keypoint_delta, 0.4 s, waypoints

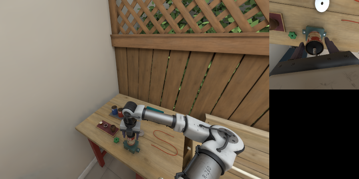R -24 536 337, 0 100 0, 99 0 -15, 70. Base. Camera 649, 0 50 86, 100 0 0

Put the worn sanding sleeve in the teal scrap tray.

R500500500519499497482499503 B500500500
